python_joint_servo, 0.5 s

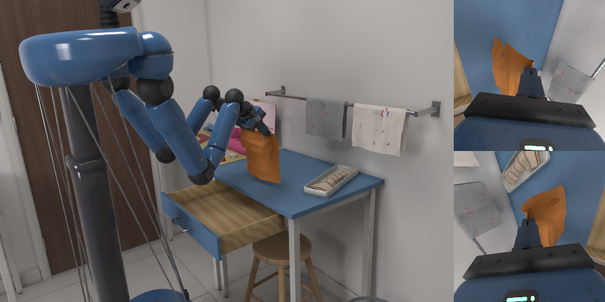R joints -19 20 123 -12 -103 -79, 587 -93 1049, 67 1 -75, -75 0 -67, 2. L joints -19 20 123 -13 -103 -78, 588 88 1050, 67 0 -74, 74 0 67, 2. Torso joints 646. Base. Camera -316 -1302 1431, 48 83 -29, 85 -52 -7
right.servo_j([-0.327, 0.350, 2.155, -0.215, -1.795, -1.377])
right.gripper.move(0.002)
left.servo_j([-0.340, 0.358, 2.145, -0.229, -1.792, -1.366])
left.gripper.move(0.002)
torso.move(0.646)
base.move(0.000, 0.000, 0.000)

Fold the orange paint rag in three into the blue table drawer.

right.servo_j([-0.388, 0.224, 2.315, -0.258, -1.847, -1.352])
right.gripper.move(0.003)
left.servo_j([-0.393, 0.233, 2.308, -0.262, -1.855, -1.344])
left.gripper.move(0.003)
